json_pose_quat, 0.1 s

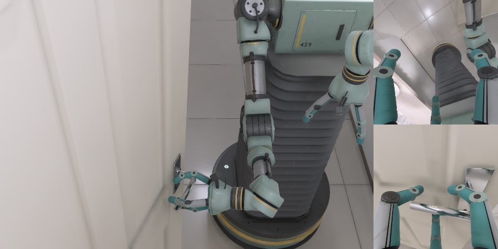R 567 -445 1025, -19 -97 -17, -81 25 -53, 55, tips 0 -36 147, 31 18 147, -31 18 147. L 452 -28 1208, 0 0 -100, 0 -100 0, 142, tips 0 82 147, 71 -41 147, -71 -41 147. Camera 1314 -464 2186, -65 3 -76, 2 100 3
{"right": {"position": [0.567, -0.445, 1.025], "rotation": [0.363, 0.300, -0.703, 0.533], "gripper": 0.055, "thumb": [0.000, -0.036, 0.147], "index": [0.031, 0.018, 0.147], "middle": [-0.031, 0.018, 0.147]}, "left": {"position": [0.452, -0.028, 1.208], "rotation": [0.000, -1.000, -0.001, 0.001], "gripper": 0.142, "thumb": [0.000, 0.082, 0.147], "index": [0.071, -0.041, 0.147], "middle": [-0.071, -0.041, 0.147]}}

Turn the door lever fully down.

{"right": {"position": [0.568, -0.447, 1.025], "gripper": 0.034, "thumb": [0.000, -0.024, 0.147], "index": [0.020, 0.012, 0.147], "middle": [-0.020, 0.012, 0.147]}}
